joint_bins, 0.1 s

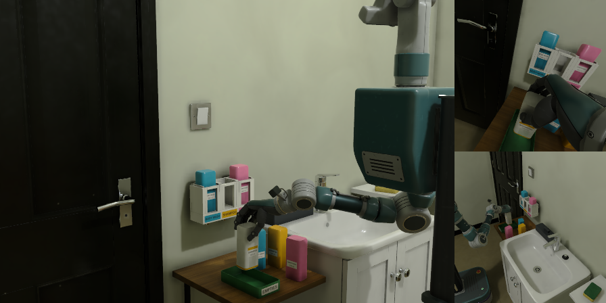R joints 24 17 -57 105 -6 -54 68, 519 125 917, 26 43 -87, 94 8 32, 44, tips 15 17 124, 21 75 125, 4 76 125, -13 75 121, -27 73 109. Torso joints 787. Base. Camera -641 959 1384, 82 -55 -15, -55 -83 -1

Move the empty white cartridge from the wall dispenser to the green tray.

127 127 128 122 127 132 128 76 128 128 128 128 128 128 128 128 128 128 128 128 128 128 128 128 128 128 128
